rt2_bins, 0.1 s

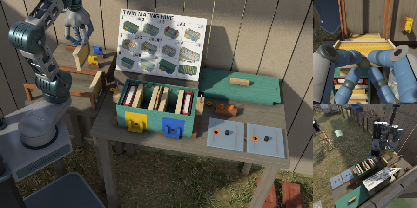R 391 169 342, 0 0 -100, 100 -8 0, 22, tips 0 -20 157, 20 0 157, 0 21 157, -21 0 157. Base. Camera -160 -1023 1223, 45 54 -70, 78 -62 2

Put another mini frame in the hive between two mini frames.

0 135 118 132 128 128 128 243 128 128 128 128 128 128 128 128 128 128 128 128 128 128 128
